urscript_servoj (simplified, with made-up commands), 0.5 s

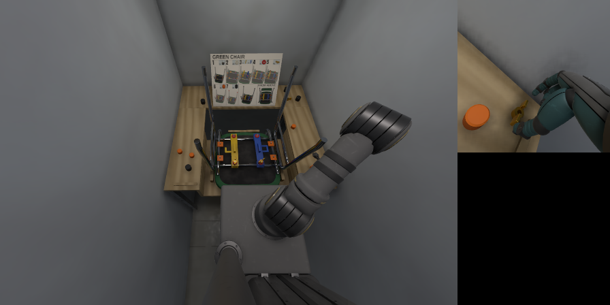R joints 44 41 -7 129 33 -31 7, 269 -343 180, 10 -8 -99, 4 -100 8, 38, tips 12 5 104, 13 74 105, 5 37 62. Torso joints 580. Base. Head 0 62. Camera 4 158 914, 47 0 -88, 0 -100 0
servoj([0.7748, 0.7206, -0.1301, 2.2570, 0.5696, -0.5440, 0.1195])
rq_move(136)
set_thumb([0.012, 0.005, 0.104])
set_index([0.013, 0.074, 0.105])
set_middle([0.005, 0.037, 0.062])
set_torso([0.580])
set_base([0.000, 0.000, 0.0000])
set_head([-0.0017, 1.0819])

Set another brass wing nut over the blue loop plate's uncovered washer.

servoj([0.7848, 0.7955, -0.1151, 2.2201, 0.5520, -0.5789, 0.1491])
rq_move(163)
set_thumb([0.013, 0.010, 0.104])
set_index([0.013, 0.066, 0.105])
